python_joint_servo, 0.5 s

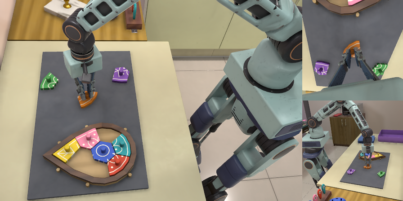R joints 8 53 -21 92 26 40 39, 526 -210 47, 0 0 -100, 99 16 0, 14. Torso joints 427. Base. Camera 622 389 827, -30 -52 -80, -93 35 12
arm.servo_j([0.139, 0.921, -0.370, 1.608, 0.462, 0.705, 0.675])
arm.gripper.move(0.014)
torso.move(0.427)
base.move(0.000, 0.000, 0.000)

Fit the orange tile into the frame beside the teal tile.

arm.servo_j([0.118, 0.768, -0.309, 1.695, 0.324, 0.730, 0.405])
arm.gripper.move(0.000)
